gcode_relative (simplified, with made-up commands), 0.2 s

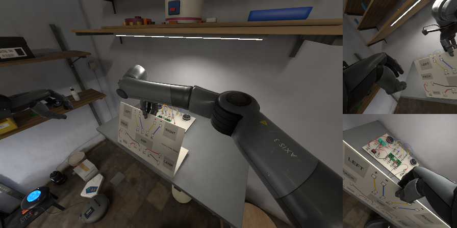R 616 130 1111, -28 15 -95, 82 -47 -32, 0, tips 17 42 123, 24 55 124, 6 55 123, -13 55 120. L 489 400 1227, 42 -16 -89, -90 2 -43, 22, tips 17 -28 123, 25 -66 125, 6 -66 124, -13 -40 66. Base. Head 0 36. Camera 138 0 1471, 81 0 -59, 0 -100 0

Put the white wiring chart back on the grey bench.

T1 G91 G1 X7.6 Y-5.0 Z-4.3
T1 M100 (thumb) -0.6 -0.1 1.0
T2 G91 G1 X0.0 Y0.0 Z0.0 A0.0 B0.0 C0.0 S22.1
